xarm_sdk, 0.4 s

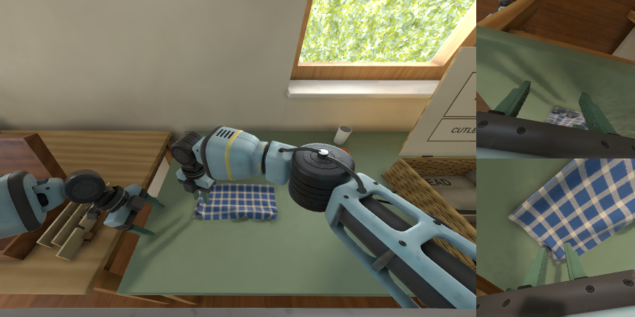R 486 128 45, -10 0 -99, -39 -92 4, 28. L 414 266 34, 0 -48 -88, 100 1 0, 80. Base. Head 0 45. Camera 189 0 529, 71 0 -70, 0 -100 0
right.set_servo_cartesian([486.3, 128.4, 44.9, 177.6, 5.3, -22.9])
right.set_gripper_position(216)
left.set_servo_cartesian([413.7, 265.7, 34.1, 180.0, 28.4, 90.4])
left.set_gripper_position(620)
base.move(0.0, 0.0, 0.0)
head.move(0.1, 44.6)

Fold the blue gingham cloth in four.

right.set_servo_cartesian([486.2, 132.5, 44.8, 179.4, 0.9, -10.6])
left.set_servo_cartesian([409.9, 270.4, 33.8, 180.0, 28.4, 90.4])
base.move(-0.1, -0.1, 0.0)
head.move(0.2, 44.6)
